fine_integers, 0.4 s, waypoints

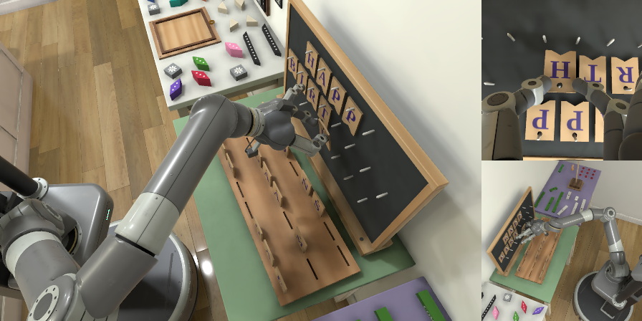R 758 206 243, 79 27 -55, -32 95 0, 30, tips 0 -27 176, 30 116 165, 0 26 178, -30 116 163. Base. Camera 630 -249 851, -7 53 -85, 100 0 -8
75791,20641,24323,-3502,21346,1901,2957,0,-2709,17555,3034,11558,16475,0,2578,17763,-3034,11637,16322,0,0,0

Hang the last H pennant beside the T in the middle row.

76087,20714,24384,-3508,21252,1903,2580,0,-2544,17502,3034,12011,16074,0,2364,17697,-3034,11641,16317,-5,0,-2
